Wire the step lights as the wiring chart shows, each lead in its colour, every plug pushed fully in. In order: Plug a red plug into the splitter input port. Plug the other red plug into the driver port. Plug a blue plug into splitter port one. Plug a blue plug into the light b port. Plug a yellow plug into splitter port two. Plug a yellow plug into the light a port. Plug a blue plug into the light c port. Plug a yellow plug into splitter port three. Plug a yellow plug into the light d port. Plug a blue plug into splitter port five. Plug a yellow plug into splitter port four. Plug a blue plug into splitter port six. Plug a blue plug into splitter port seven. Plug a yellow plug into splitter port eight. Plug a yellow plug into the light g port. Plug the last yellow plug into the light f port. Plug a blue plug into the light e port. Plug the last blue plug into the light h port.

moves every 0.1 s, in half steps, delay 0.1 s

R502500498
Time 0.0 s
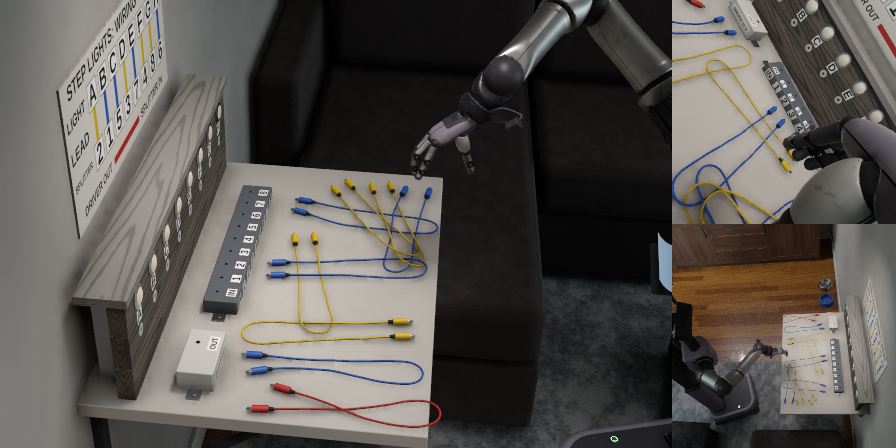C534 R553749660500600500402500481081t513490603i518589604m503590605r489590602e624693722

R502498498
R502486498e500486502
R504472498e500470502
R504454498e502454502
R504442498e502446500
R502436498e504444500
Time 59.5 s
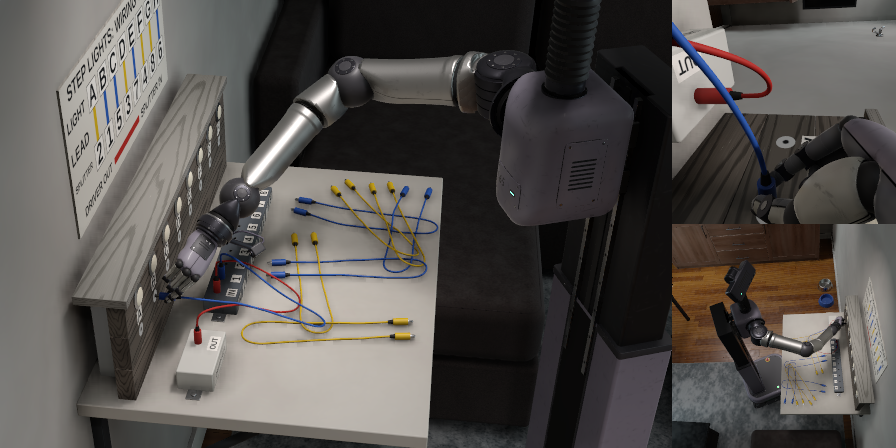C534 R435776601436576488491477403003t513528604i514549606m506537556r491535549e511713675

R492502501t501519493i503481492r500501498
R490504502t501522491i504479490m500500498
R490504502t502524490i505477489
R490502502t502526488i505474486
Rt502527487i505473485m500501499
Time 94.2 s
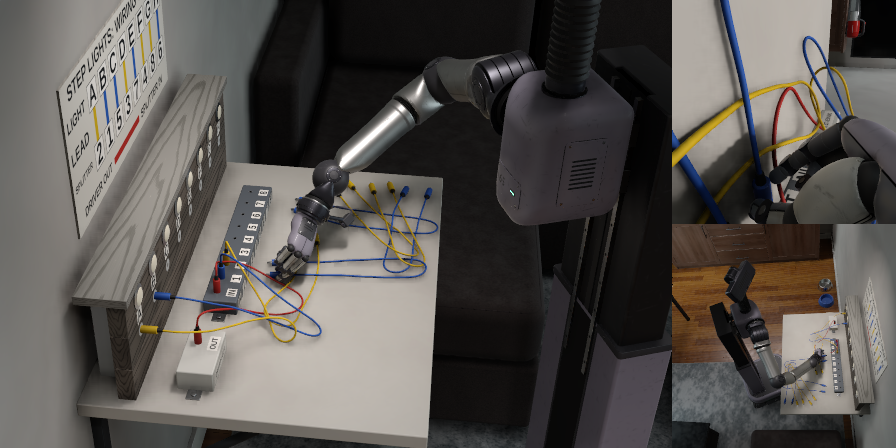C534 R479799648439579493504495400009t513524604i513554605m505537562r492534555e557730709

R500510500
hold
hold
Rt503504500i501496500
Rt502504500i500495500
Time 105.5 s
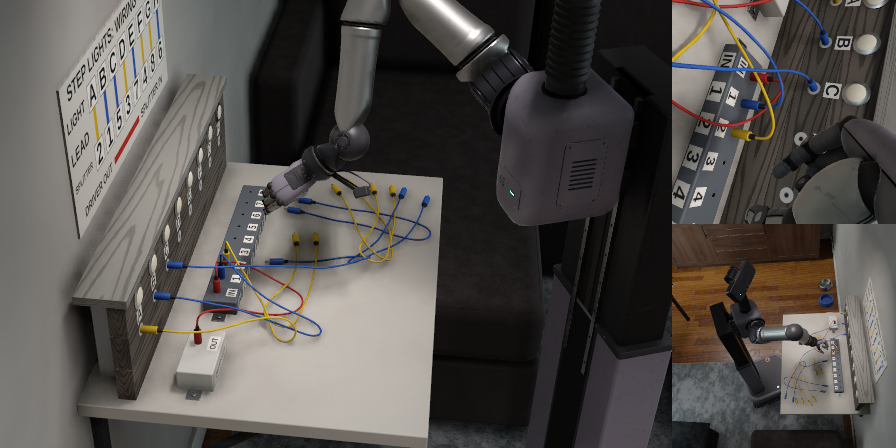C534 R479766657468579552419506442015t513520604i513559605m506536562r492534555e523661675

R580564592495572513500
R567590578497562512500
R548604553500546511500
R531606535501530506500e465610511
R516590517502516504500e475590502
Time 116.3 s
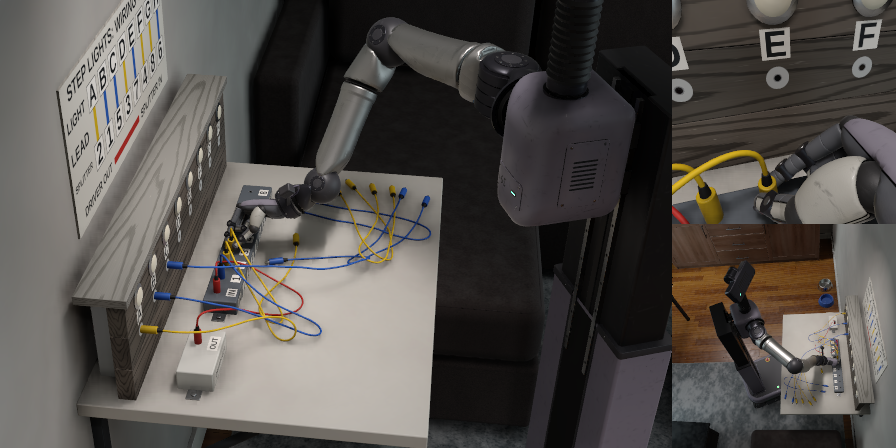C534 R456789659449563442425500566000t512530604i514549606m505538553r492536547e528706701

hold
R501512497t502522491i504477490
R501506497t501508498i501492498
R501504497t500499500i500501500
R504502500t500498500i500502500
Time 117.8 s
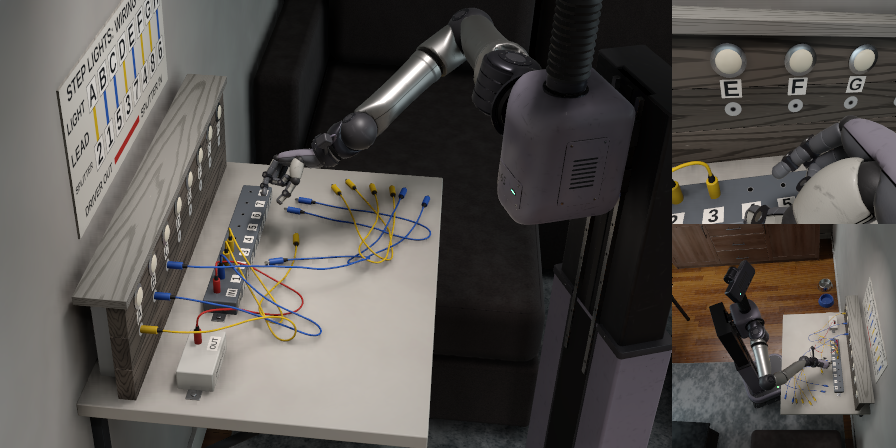C534 R476769671458575448422500562015t513519605i513559606m505535560r492534555e567708718

R534512509572456460500
R529522502577454462500m500501501
R521532497580454467500m500501501
R515538494582454473500
R510542493583454479500m500501501
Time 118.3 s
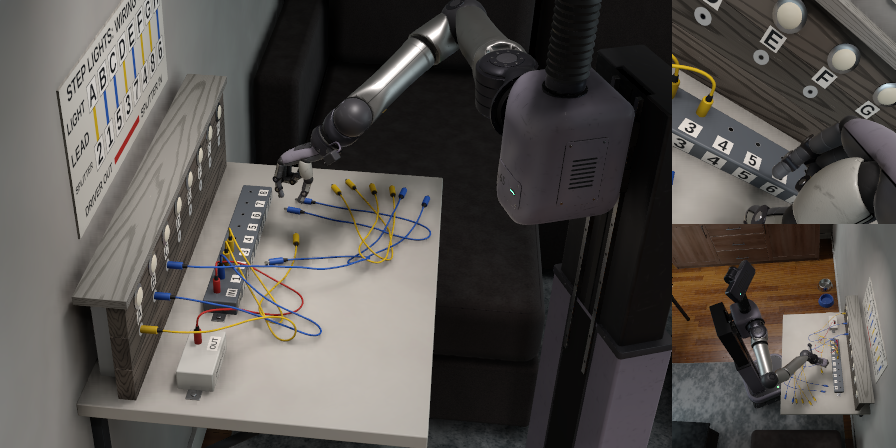C534 R484773674492599488406496534016t513519605i513559606m505536561r492534555e564702718

R508546492583454485500
R507550490584456492500
R507556490579458496500
R507558490568464501500
R506562493554470503500
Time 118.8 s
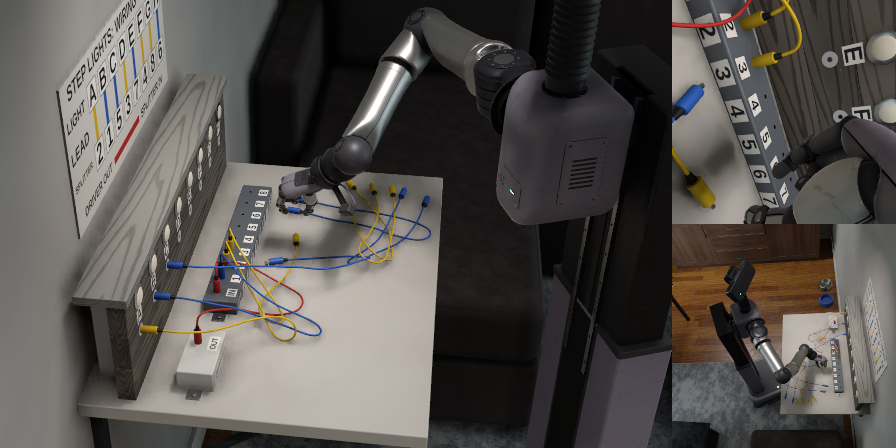C534 R485783675495589545400495499016t513519605i513559606m505536562r492534555e547706712

R504558494534480503500
R503552497
R501534497507496501500
hold
hold
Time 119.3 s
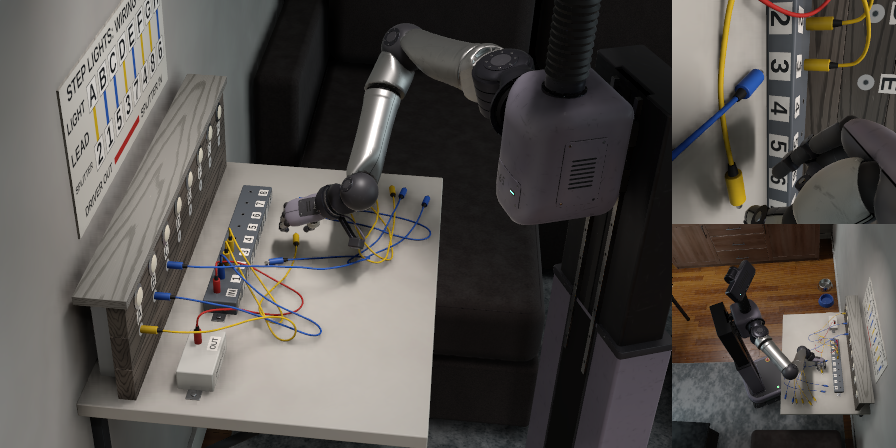C534 R486793675488579561401495486016t513519605i513559606m505536562r492534555e536711706

hold
hold
R502510499500506500500
R502518499498510501500
R502528499498512501500
R501532497500510500500
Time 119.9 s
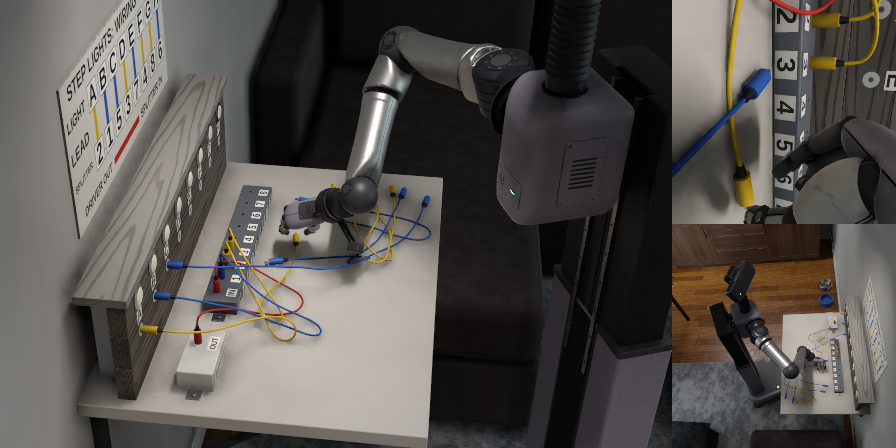C534 R486795675489579561401495490016t513519605i513559606m505536562r492534555e535712705

R501530497e491516491
R501524497
R502518499
hold
R500510500
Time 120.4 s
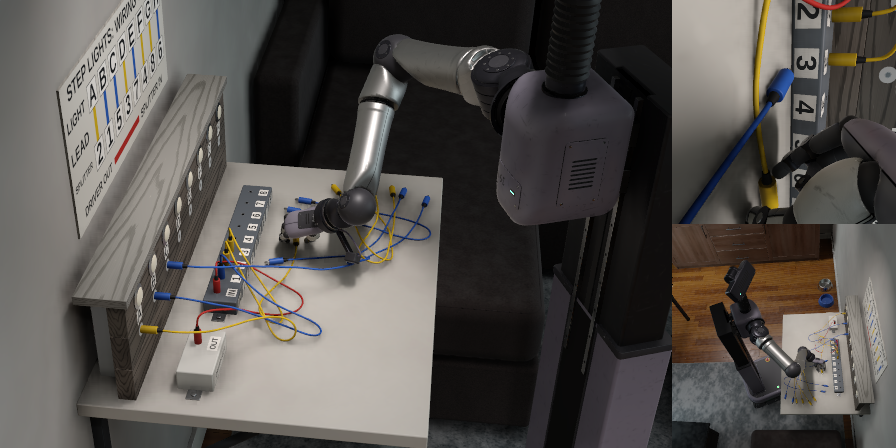C534 R486799675492579561400495493016t511520605i513559606m505536562r492534555e533715703

Rt502500500
Rt503500500
Rt503506500i500495500
Ri500494500
Rt503506500i500494500
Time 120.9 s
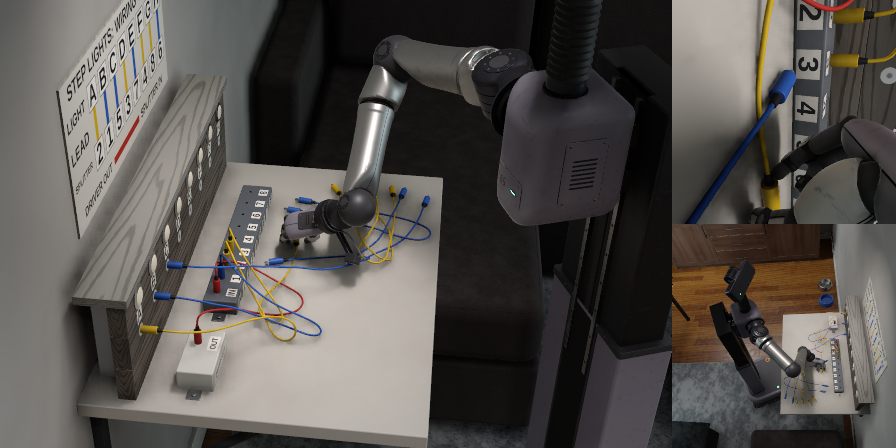C534 R486799675492579561400495493014t509521605i513557606m505536562r492534555e532715702

Rt503507500i500493500
Rt503507500i501493500
Rt503507500i501492500
Rt503507500i502490499
Rt502507499i501490498
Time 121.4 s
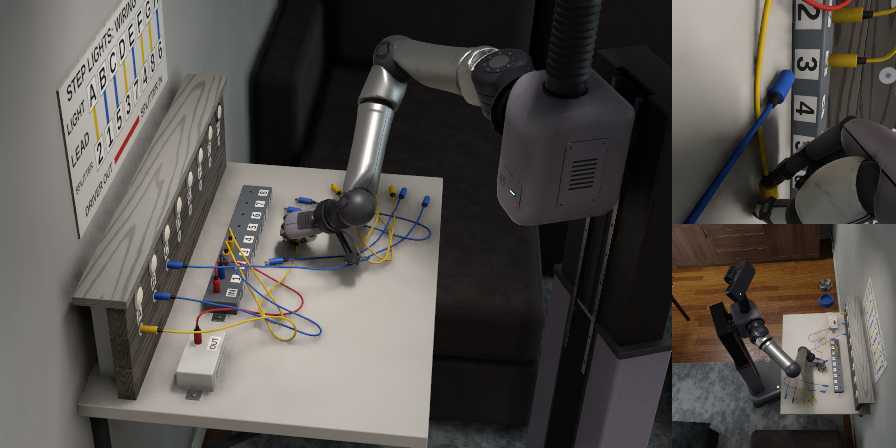C534 R486799675491579561400494493004t510528605i513552607m505537562r492534555e532715702

Rt503505498
Rt503509497i502487496m500500498r500500499
Rt503513496i503483494m500500497r500500497
Rt503513496
Rt503514496i503483494m500500497
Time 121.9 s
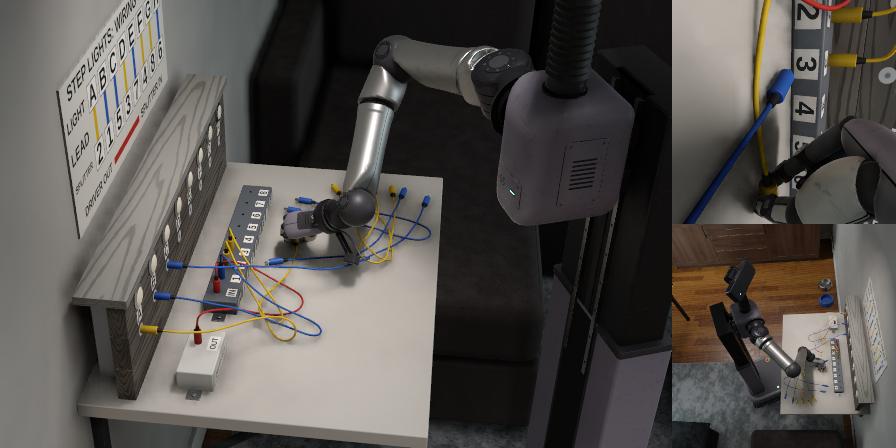C534 R486799675491579561400494493001t511529605i513550607m505537560r492534553e532715702

Rt503513496r500500498
Rm500500497r500500498
hold
Rm500500497r500500498
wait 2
R495490504501494497500m500500498r500501498
R486472508504486494500
R462452512511472495500
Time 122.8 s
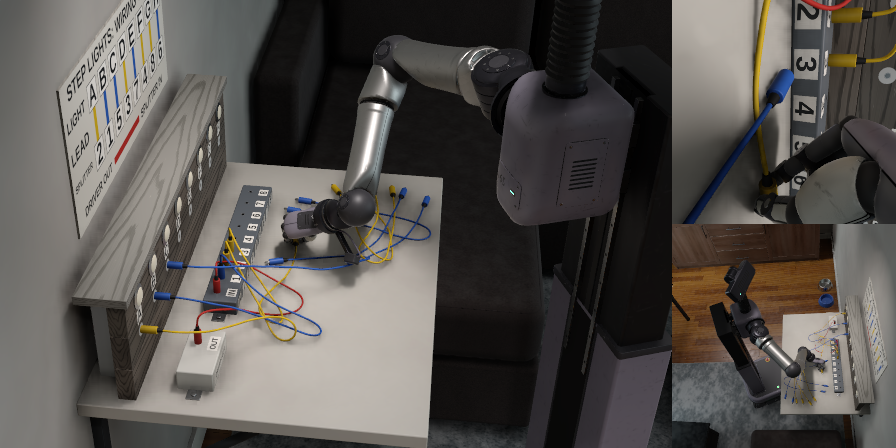C534 R486799675491578561400495492001t511529605i513549607m505537554r492534549e533715703

R441444515517460495500t502510497i502487496m500501499r500501499
R420450516519450498500t501507498i501490497m500501500
R406460515517444499500t501508498i501489497m500500501r500500501
R398466512514440502500t502510497i502488496
R398464508511438504500t502512496i502487495
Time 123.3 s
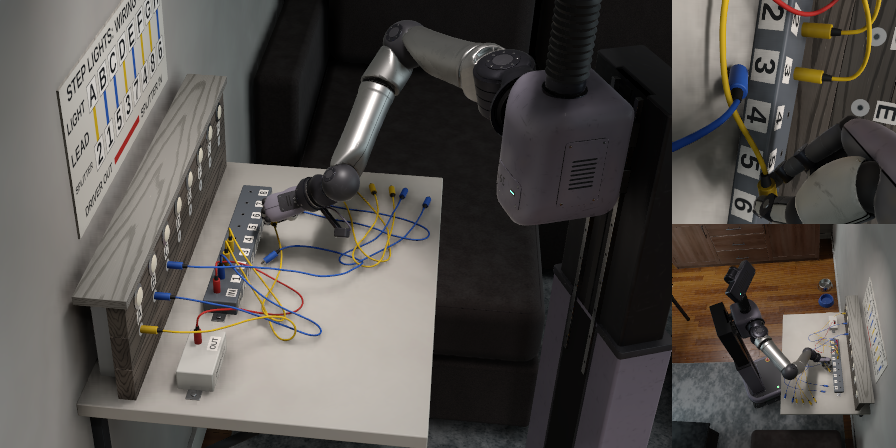C534 R472789678475573564407500464002t511528605i513549607m505538553r492536547e537709707

R412446495506440504500t502514495i502486495m500500499r500501499
R432426480503442501500
R456416456497442499500i502486495
R476420436495444498500
R490442432495452498500i503485495
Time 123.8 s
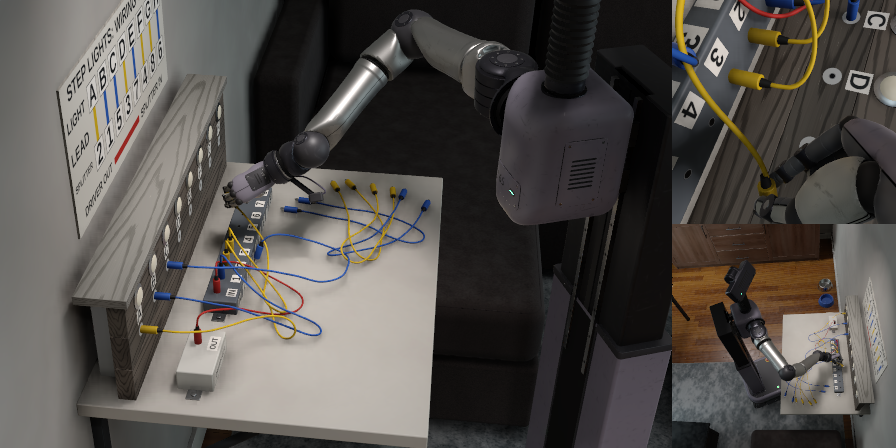C534 R454777676449570551430501428002t511529605i513548606m505537553r492536547e541705710

R496464441497462497500
R498482446497468497500t502512497i502487496
R499490448496472495500t502509498i500491497
R498496442497468493500t502508498i500492497m500500501r500499501
R493506424496458491500t503509498m500500502
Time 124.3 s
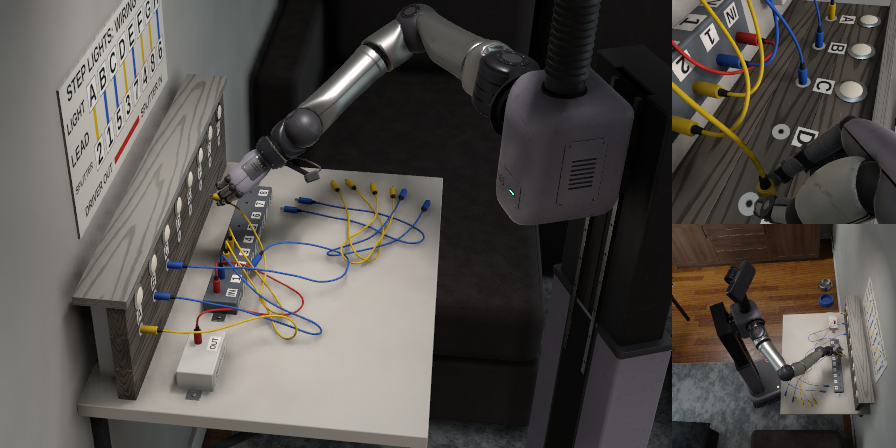C534 R452768663439573532454500411002t510528605i513548607m505537553r492536547e542703710

R484516420496452491500r500499502
R474534426498454490500i501492498m500500502
R468544442499464492500
R468546462499476494500e441498445
R473538479
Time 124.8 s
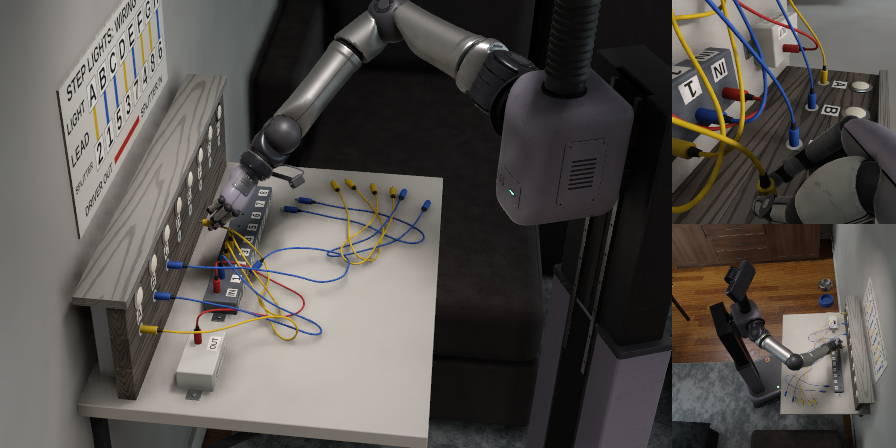C534 R448772647437577511483500402002t511528605i513549607m505537556r492535549e527693699

R484524489
R494512496
hold
hold
hold
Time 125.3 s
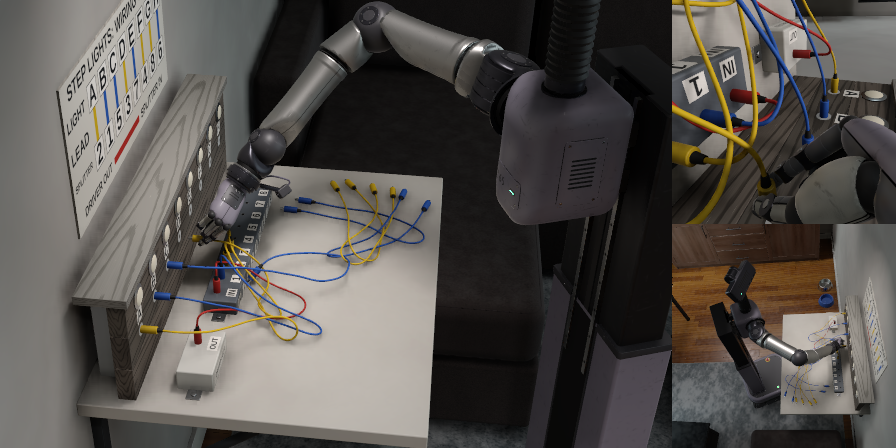C534 R445777645438578507488500401002t511528605i513549607m505537556r492535549e522696695

hold
hold
hold
hold
Rt501509497
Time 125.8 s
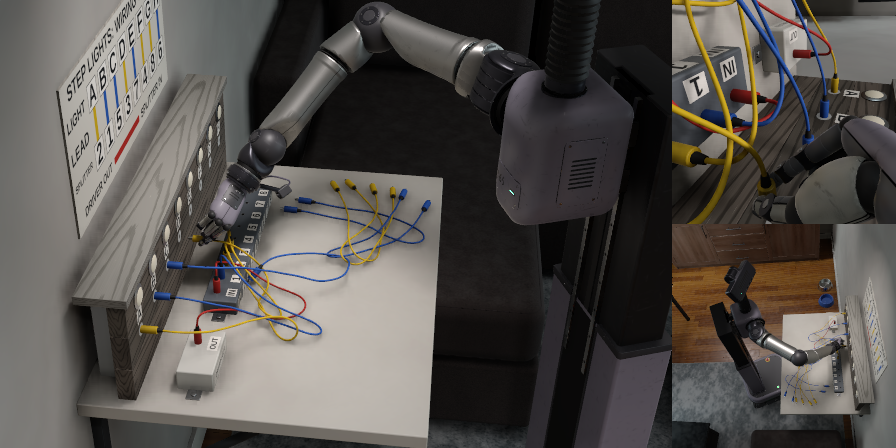C534 R445777645438578507488500401002t511528605i513549607m505537556r492535549e522696695

hold
R501500497
R497496497
R491494495
R489494496
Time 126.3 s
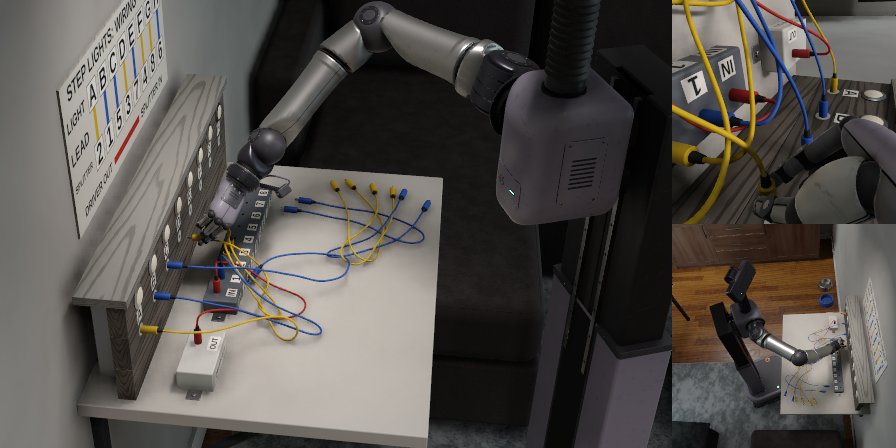C534 R444776645438578507488500401002t511528605i513549607m505537556r492535549e522696695

R488498499
R487500499
R487502499
R488502499e496502495
R491502500
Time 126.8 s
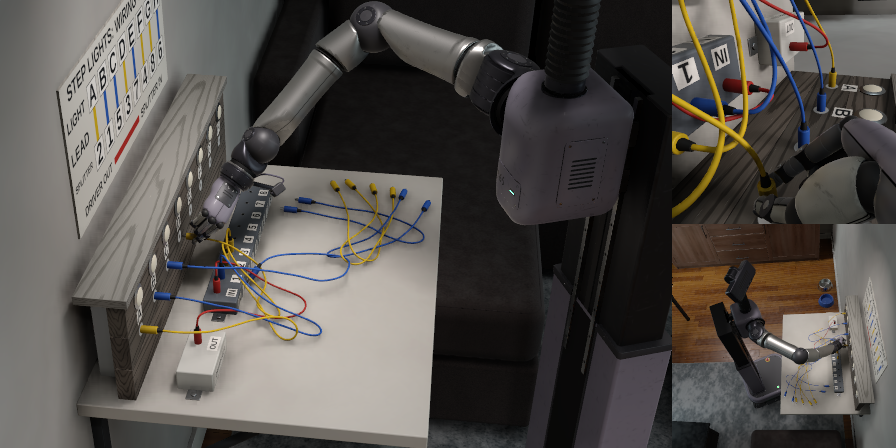C534 R442776645438578507488500401002t511528605i513549607m505537556r492535549e521695693

hold
hold
R499500498
hold
hold
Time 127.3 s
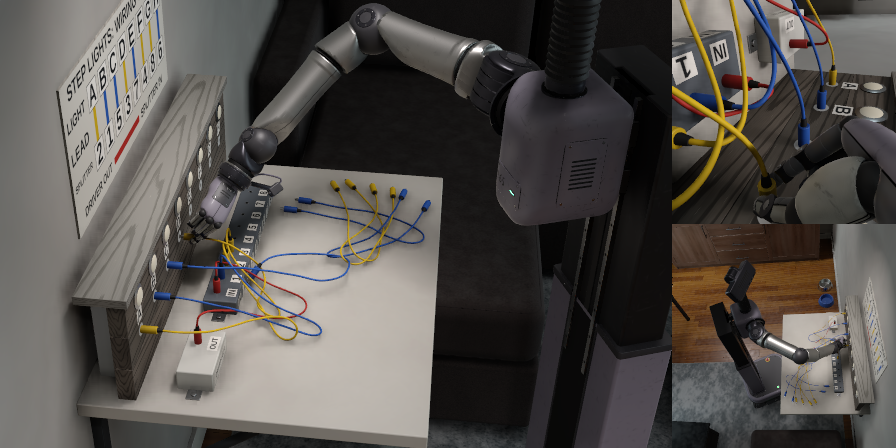C534 R441776645438578507488500401002t511528605i513549607m505537556r492535549e520696692

hold
Rt501510497i502489496r500500501
R497502499t502514496i503485495r499500500
R496502500t502516495i503483494m500500498r500501499
R494502501i502484494r500501498
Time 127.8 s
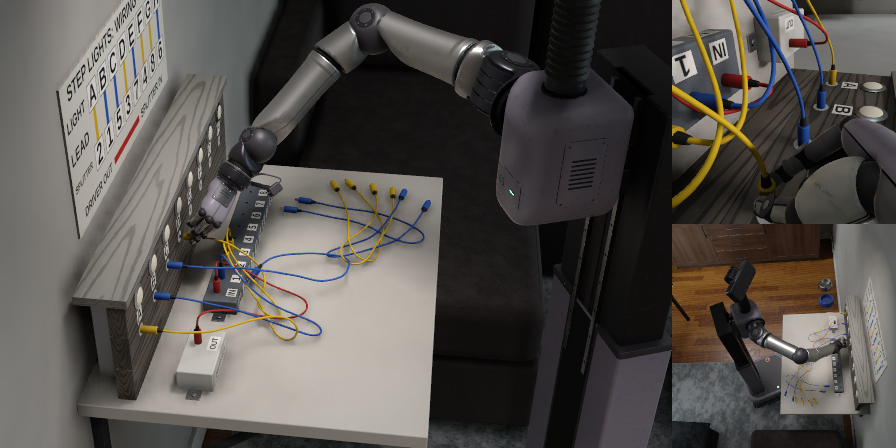C534 R440776645438578507488500401002t511528605i514548607m505537556r491535550e520696692

R491502500t502519493i502481492m500500498
R489502500t502522492i503479491r500500498
Rt503525489i504476489
Rt504527488i504474487m500501499
Rt504530486i504472485
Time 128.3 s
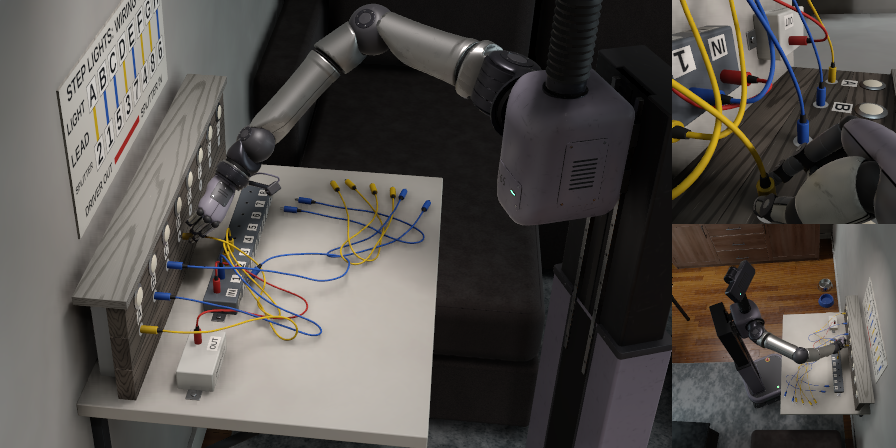C534 R440776645438578507488500401001t511529605i515548606m505537554r492536547e520696692

Rt504530485i505471484
Rt505530486
hold
R493504499
R489504500
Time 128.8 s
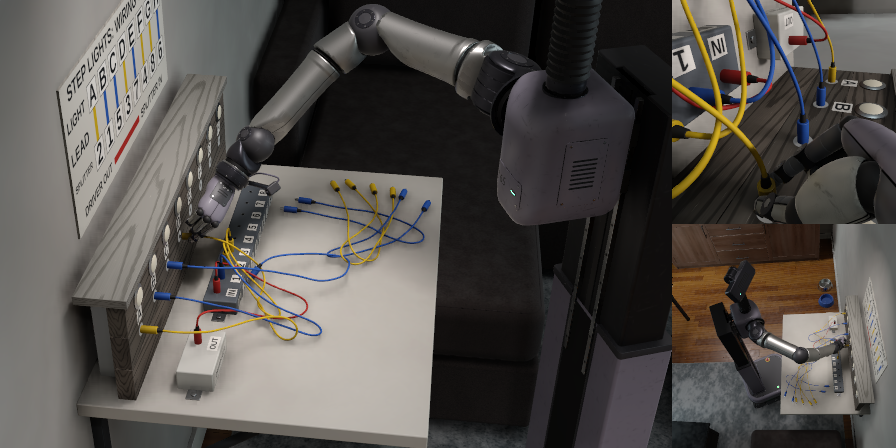C534 R440776645438578507488500401001t511529605i514547606m505538553r492536547e520696691

R486502502
R481502502
R479502503
R481504502
hold
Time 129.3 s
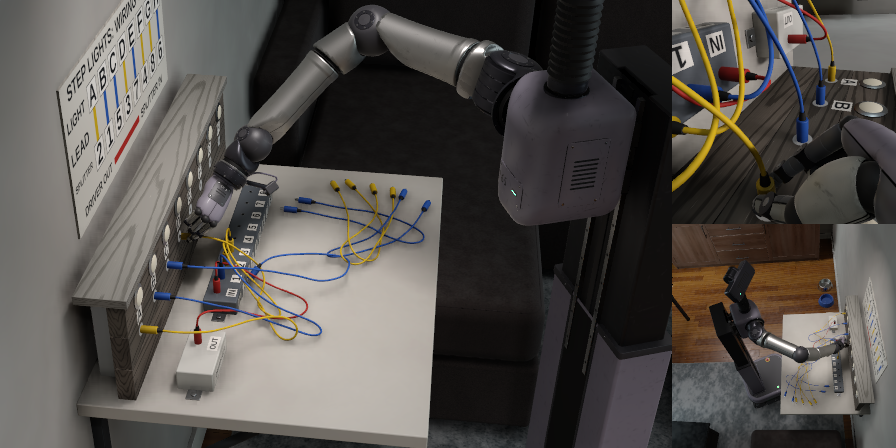C534 R439775645438578507488500401002t512529605i514547606m505538553r492536547e519696691

hold
hold
hold
hold
R496504502t501519493i502482493
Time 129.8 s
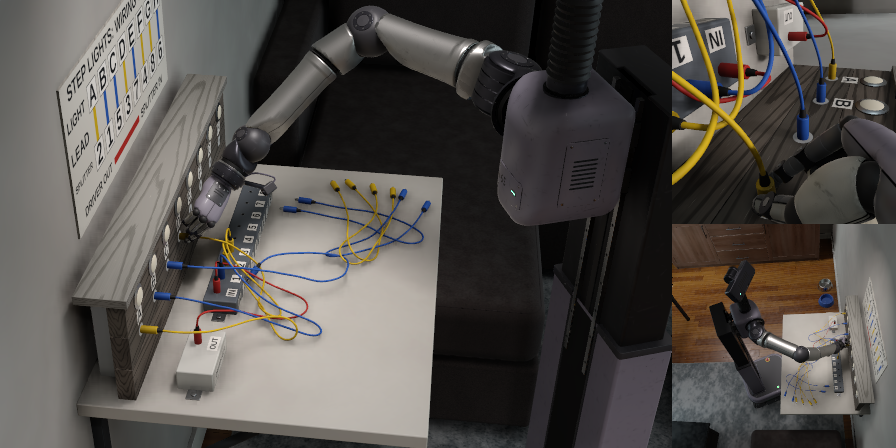C534 R438776645438578507488500401002t512529605i514547606m505538553r492536547e518696690

R502502499t500503499i500497499
R504504500t500499500i498501500
R510502498i496500499
R520486496t500498500i499500499
R535468495t500497500i500501499
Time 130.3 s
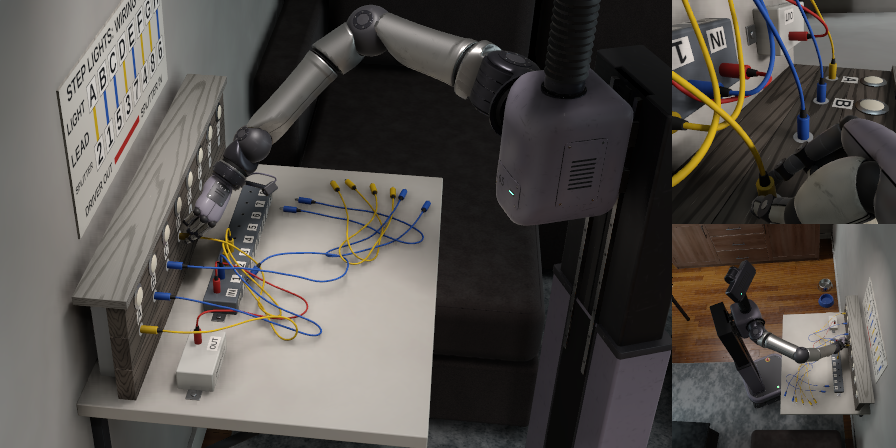C534 R438775645438578507488500401005t512527605i514550607m505538553r492536547e519696691

R560450493499498498500t500497500
R587442494499494498500t500500499i499503500m500499502r500499502
R615456497499486494500t500502500i499501500m500499503r500498505
R636478501500478489500t500503500m500499506r500498506
R649498506500468485500i500499500m500500503r500499505
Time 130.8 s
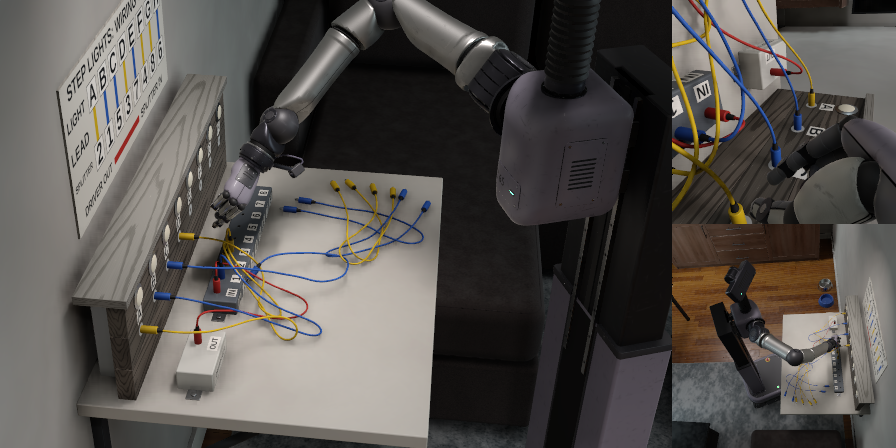C534 R454766645439579505493500400006t512526605i513552606m505537555r492534550e527686698

R650514508501462482500m500500502r500500504
R631546510501462482500m500500502
R606578508502466484500m500501503
R571600503501474488500m500500502r500500501
R543602503502482490500m500500502
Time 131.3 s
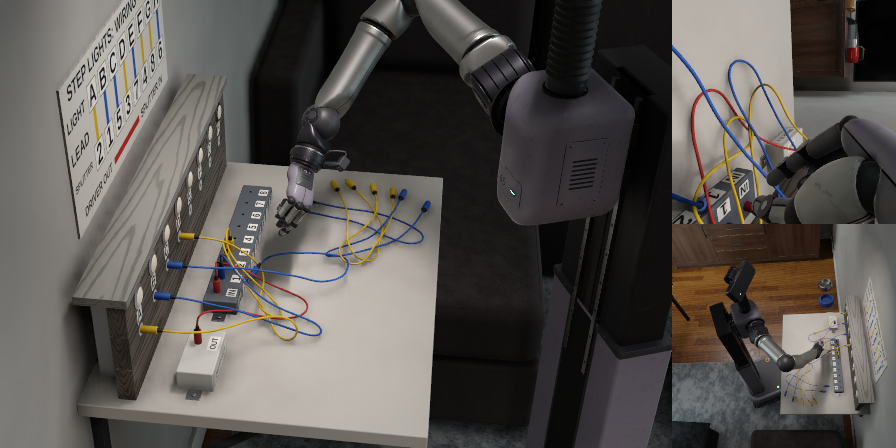C534 R482773647448585491517500401004t512528605i514551606m505537560r492534555e539683706

R521586502
R509566500e493550503
R504540500m500500501
R502522499
hold
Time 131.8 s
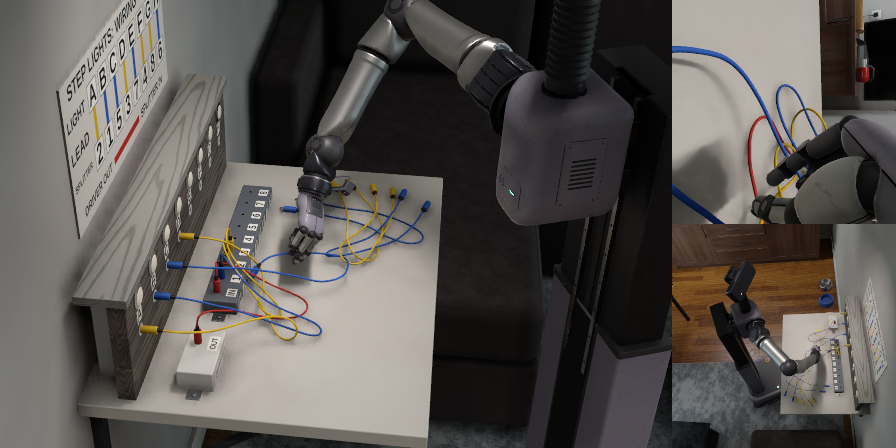C534 R486788647452587489523500403004t512528605i514551606m505537562r492534555e537695707

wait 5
R498502496
hold
hold
hold
R499518498
R499532498
R499546498
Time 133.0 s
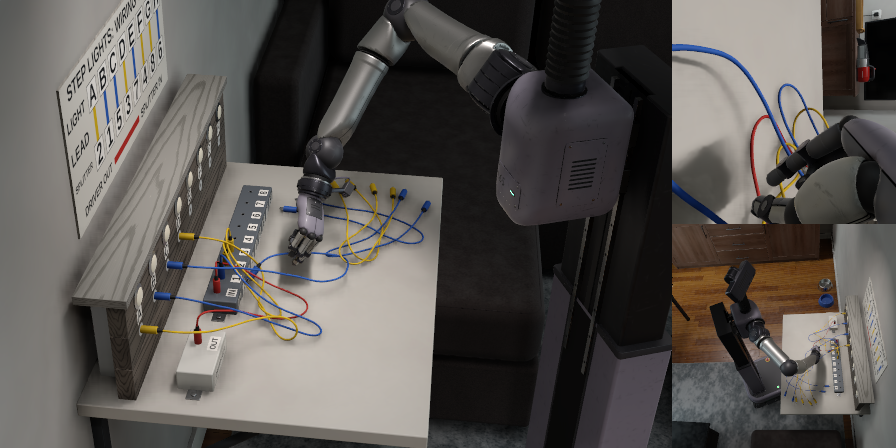C534 R486789647451587489523500403004t512528605i514551606m505537562r492534555e537696707

R499550498
R501548497
R501540497
R499530498e504524500
R499520498
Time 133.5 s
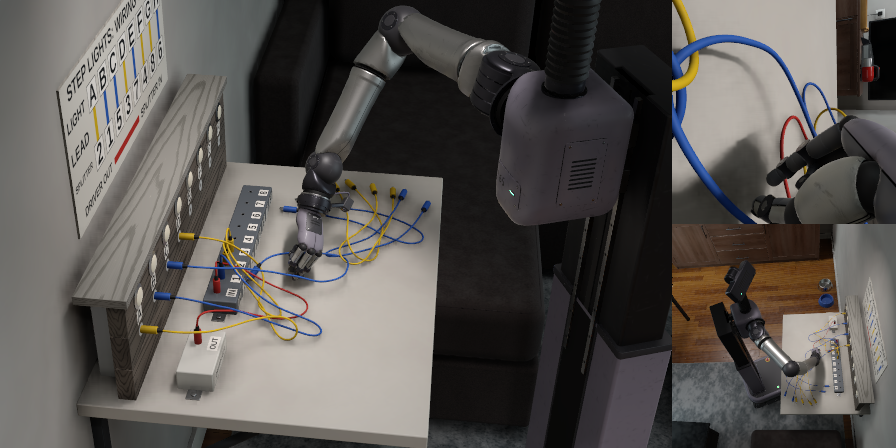C534 R486797647452587489523500403004t512528605i514551606m505537562r492534555e534703706

R501512506501500502500
R502510514
R502510525
R505510535i500497499
R508510547
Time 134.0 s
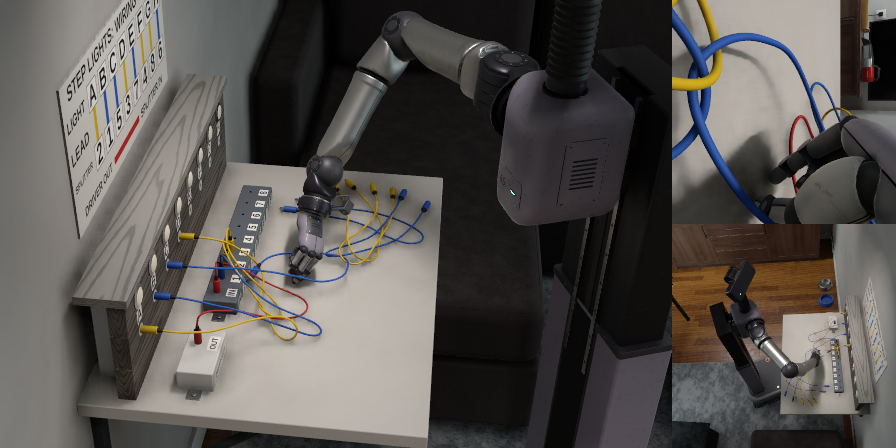C534 R486799648451586488523500403006t512528605i512554607m505537562r492534555e536705707

R510510557i501495498
R510510561i501495498
R510508561t501500500i501495499
R510508561t501500500i500496499
R508508562
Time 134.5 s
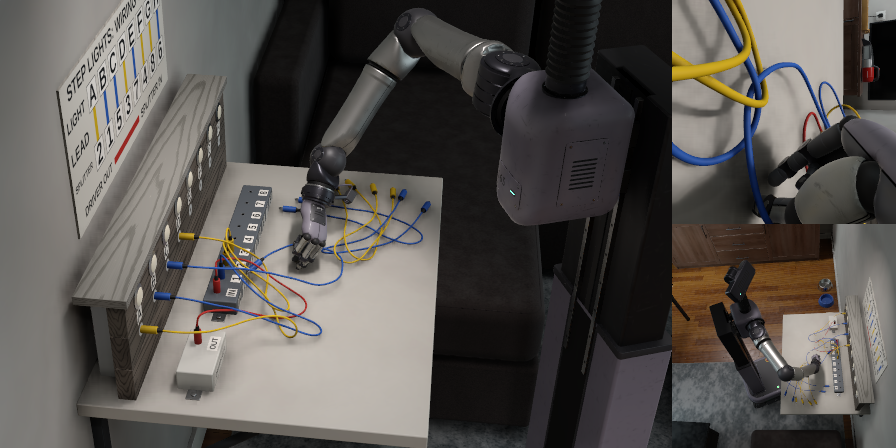C534 R487799659451586488523500403003t512528605i513551605m505537562r492534555e542705711

R510508561t501500500i500497499
R509508564i500498500
R510508563
R508508562t501499500i500499500
R510508561
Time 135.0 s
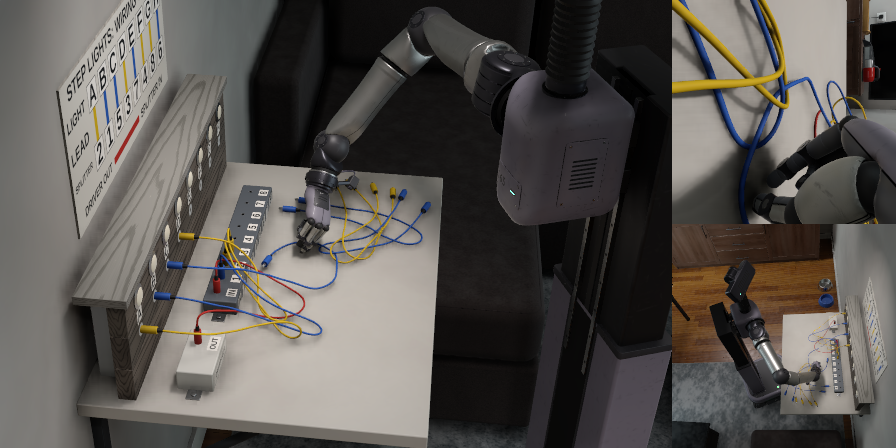C534 R489799672451586488523500403002t512529604i513550605m505537562r492534555e549706713

R510508561t501498500
R510508561
R508508558
R504504540i500499499
R502500514t501495500i500503499
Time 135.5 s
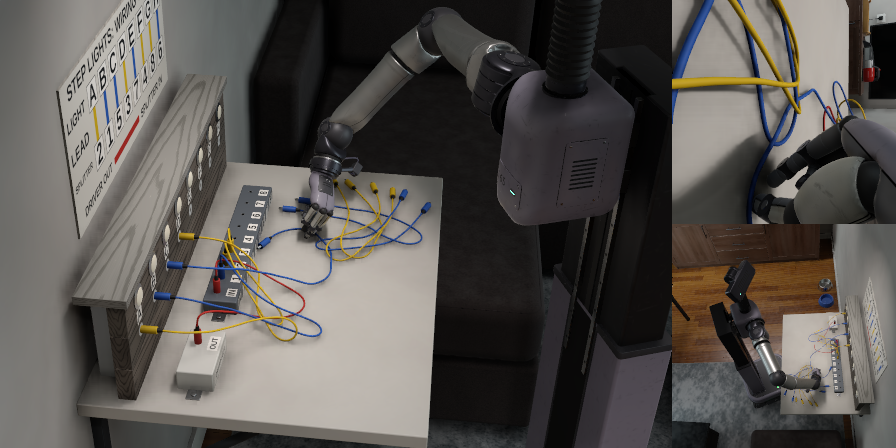C534 R491799685451586488523500403003t513528604i513550605m505537562r492534555e554707715

R499488494t501494500i500505500
R496474482t500492501i499507501
R496460482t499494500i499507501
R499456487t499497500
R499460494i500503500
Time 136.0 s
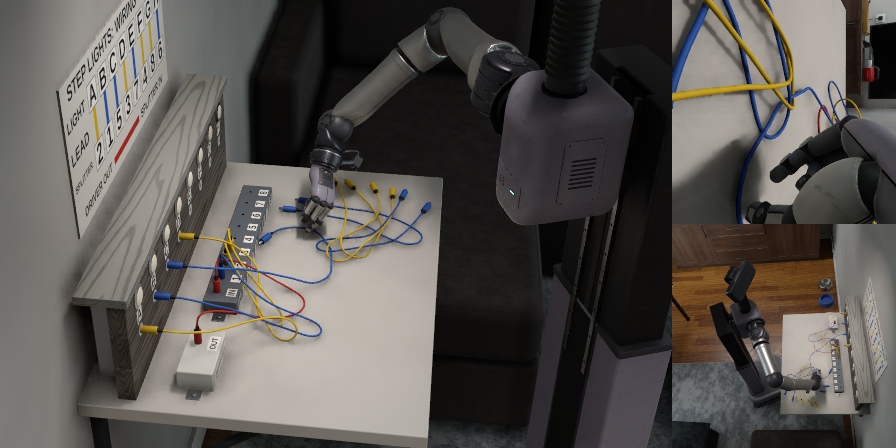C534 R490795685451586489523500403013t513521605i513556605m505537562r492534555e558707716

R500468496
hold
R499492498
hold
hold
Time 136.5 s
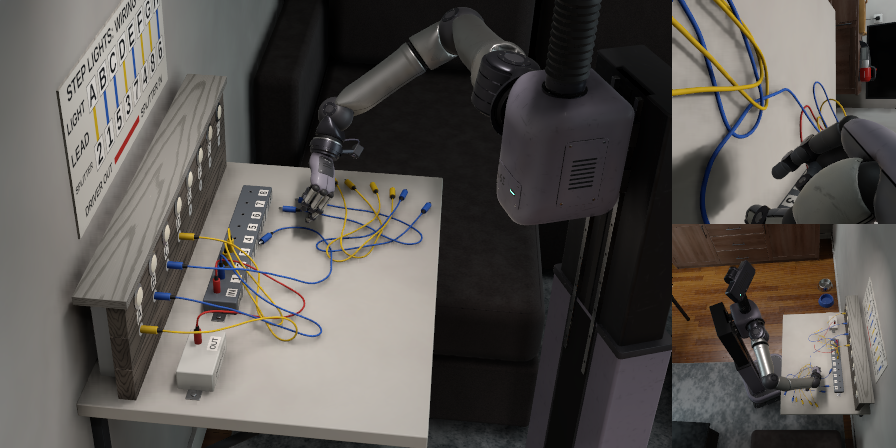C534 R491789684451586489523500403016t513520604i513559605m505537562r492534555e564707717

hold
R483504496501494502500t500502500i500499500
R467506495502488504500t500506499i500495499m500499499r500500499
R452508495507474510500t500503500i500497500m500499500r500500501
R446512496510462517500t500502500i500498500r500501500
R444518496510452522500t501505499i501495499m500500499r500500499
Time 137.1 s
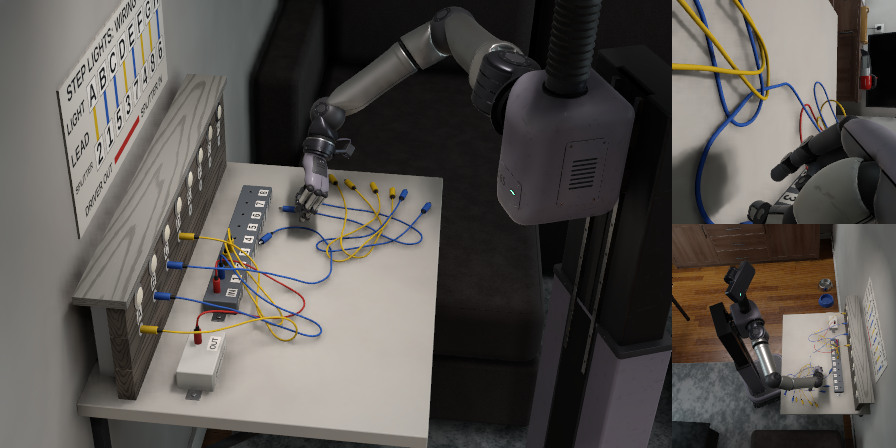C534 R486789684450585486529502404010t513523604i513555605m506536561r492534555e558707716

R446522497508450523500t500499500i500499500m500500501r500500499
R457526497505462517500t500504499i500496499m500501500
R470530496503476512500t500499500i500501500m500500501r500500501e464526479
R481532495503488507500t500504499i500497499m500500499r500500499e489540490
R487532499502494505500t500497501i500503501m500500501r500500501e502550495
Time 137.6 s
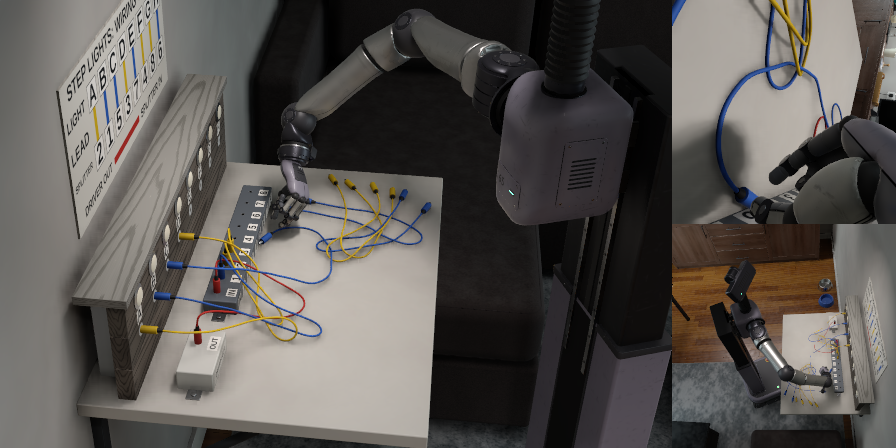C534 R476793683444579474555512417006t513526603i513552604m506537562r492534555e541706710

R492534501t500502500i500498500m499500500r500500499e505548496
R496534502t500501501i500500501m500500501r500500501e509542496
R500526500t500503501i500497501
Rt500503501i500497501
Rt499504500i500496500
